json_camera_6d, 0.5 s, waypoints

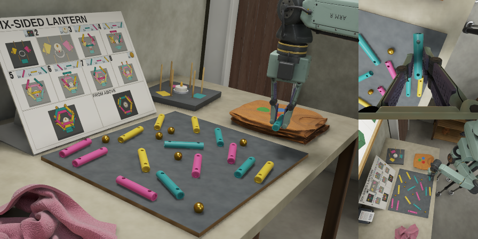R 232 -4 1041, -9 94 33, 92 21 -34, 16. Base. Camera 415, 8 -94 -33
{"arm": {"position": [0.232, -0.004, 1.041], "rotation": [0.389, -0.275, 0.879, 0.917, 0.207, -0.341], "gripper": 0.016}, "base": [0.000, 0.000, 0.000]}

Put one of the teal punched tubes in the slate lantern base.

{"arm": {"position": [0.155, -0.106, 1.194], "rotation": [0.422, -0.268, 0.866, 0.903, 0.209, -0.375], "gripper": 0.013}, "base": [0.000, 0.000, 0.000]}
